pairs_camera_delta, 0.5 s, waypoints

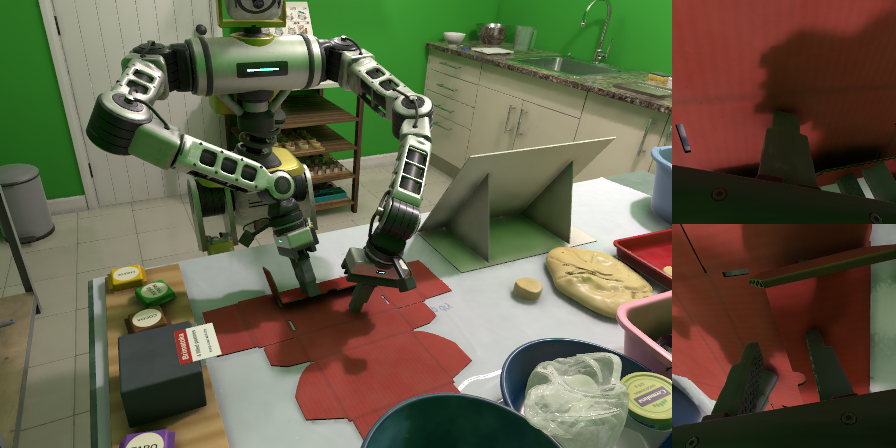R -53 126 941, 30 94 13, -36 -1 93, 38. L 39 160 936, -35 81 48, -91 -16 -39, 0. Base. Camera 606, 3 -88 -48

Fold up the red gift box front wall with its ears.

R: position x=-59 y=-74 z=+27 rotation rx=+1.0 ry=-0.7 rz=+6.7 grip=-2 | L: position x=-1 y=+6 z=+6 rotation rx=+0.9 ry=+0.1 rz=+0.2 | base forward=+0 left=+0 turn_left=+0.0
